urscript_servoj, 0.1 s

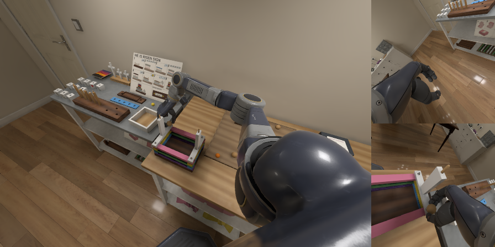R joints 43 78 -82 55 103 -79 -64, 572 -262 122, -10 -12 -99, 28 95 -15, 24, tips 15 26 124, 24 65 126, 7 66 126, -10 40 66, -22 39 60. L joints 87 56 -49 118 58 -102 12, 386 410 250, 0 0 -100, -99 -17 0, 32, tips 15 -23 124, 23 -70 125, 7 -70 125, -10 -40 66, -22 -39 59. Torso joints 609. Base. Head -34 46. Camera 100 -45 651, 57 -39 -72, -56 -83 0
servoj([0.7539, 1.3561, -1.4343, 0.9562, 1.7905, -1.3751, -1.1212]) # right
rq_move(190) # right
set_thumb([0.015, 0.026, 0.124]) # right
set_index([0.024, 0.065, 0.126]) # right
set_middle([0.007, 0.066, 0.126]) # right
set_ring([-0.010, 0.040, 0.066]) # right
set_little([-0.022, 0.039, 0.060]) # right
servoj([1.5206, 0.9770, -0.8559, 2.0563, 1.0107, -1.7773, 0.2150]) # left
rq_move(171) # left
set_thumb([0.015, -0.023, 0.124]) # left
set_index([0.023, -0.070, 0.125]) # left
set_middle([0.007, -0.070, 0.125]) # left
set_ring([-0.010, -0.040, 0.066]) # left
set_little([-0.022, -0.039, 0.059]) # left
set_torso([0.609])
set_base([0.000, 0.000, 0.0000])
set_head([-0.6001, 0.8043])

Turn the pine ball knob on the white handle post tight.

servoj([0.7579, 1.3549, -1.4363, 0.9663, 1.7859, -1.3695, -1.1172]) # right
rq_move(231) # right
set_thumb([0.015, 0.027, 0.124]) # right
set_index([0.023, 0.061, 0.126]) # right
set_middle([0.007, 0.064, 0.125]) # right
set_little([-0.021, 0.039, 0.059]) # right
rq_move(169) # left
set_middle([0.006, -0.071, 0.125]) # left
set_little([-0.021, -0.039, 0.058]) # left
set_base([0.000, 0.000, 0.0002])
